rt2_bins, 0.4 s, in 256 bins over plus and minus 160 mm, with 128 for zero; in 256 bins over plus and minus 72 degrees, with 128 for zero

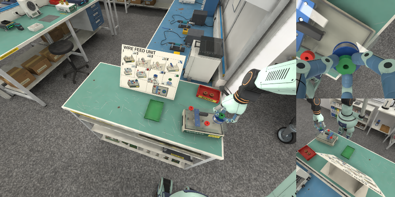R 428 -41 972, 0 0 -100, 13 -99 0, 25, tips 0 -20 146, 19 8 146, -16 12 145. Base. Camera 41 232 1525, 55 18 -82, 31 -95 0

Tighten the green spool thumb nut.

0 128 128 127 128 128 110 237 128 128 128 126 130 127 126 126 128 128 128 128
